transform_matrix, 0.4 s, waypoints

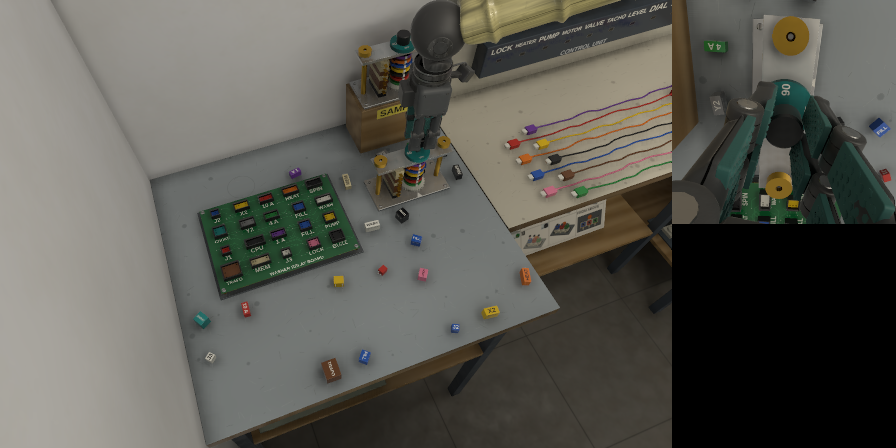R 747 -326 971, -1 0 -100, -79 61 0, 22. Base. Camera 396 246 1679, 39 -38 -84, -71 -70 -2
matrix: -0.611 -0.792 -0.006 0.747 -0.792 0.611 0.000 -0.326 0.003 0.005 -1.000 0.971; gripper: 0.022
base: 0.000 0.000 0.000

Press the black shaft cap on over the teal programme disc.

matrix: -0.611 -0.792 -0.004 0.747 -0.792 0.611 0.000 -0.325 0.003 0.003 -1.000 0.952; gripper: 0.013
